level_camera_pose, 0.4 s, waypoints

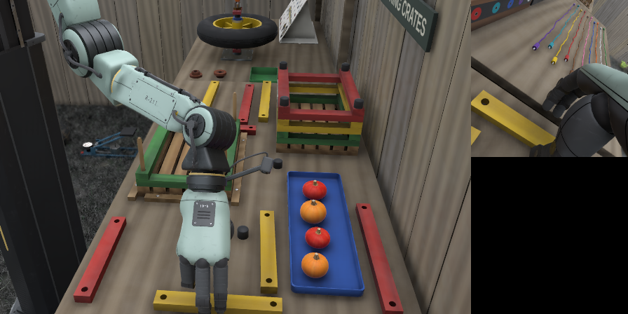R -32 577 541, 0 100 1, -8 1 -100, 57, tips 19 18 149, 31 94 150, 8 94 150, -14 49 79. Base. Camera 1483, 0 52 86, 100 0 0
R492644385500600501492501400057t500500500i500500500m500500500r500500500 B500500500

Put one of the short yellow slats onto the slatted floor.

R492646385500600500492500400057t500502500i500499500m500499500
